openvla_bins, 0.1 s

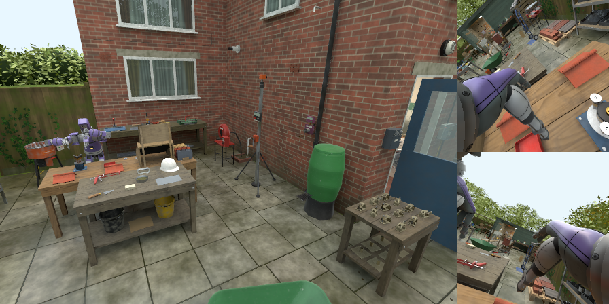R -2169 -75 3000, 56 74 -36, 23 -56 -80, 96, tips 15 -12 123, 23 106 124, 6 106 125, -10 40 66. L -1965 -70 3081, -1 94 34, -41 -31 86, 72, tips 15 12 123, 15 -106 124, 6 -44 74, -10 -40 66. Base. Camera 2097, 1 -94 -34

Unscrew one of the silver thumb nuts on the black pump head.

129 132 131 140 132 122 255 128 128 128 128 128 128 128 128 128 128 128 128 128 128 128 128 128 128 191 128 128 128 128 128 128 128 128 128 128 128 128 128 128 128
